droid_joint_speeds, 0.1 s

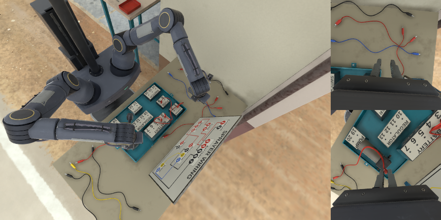R joints 22 44 53 86 -48 82 -97, 496 -151 148, -7 5 -100, 68 73 -1, 10. L joints 6 45 18 71 -52 80 -65, 576 274 132, 0 33 -95, 100 -1 -1, 26. Torso joints 470. Base. Camera 689 -186 946, -22 31 -93, 73 68 5

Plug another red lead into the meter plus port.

[0.05, -0.11, 0.13, 0.39, 0.57, -0.27, 0.69, 1.00, -0.19, 0.23, -0.39, 0.00, -0.60, -0.02, 0.22, 0.76, 0.000, 0.000, 0.000, 0.00]
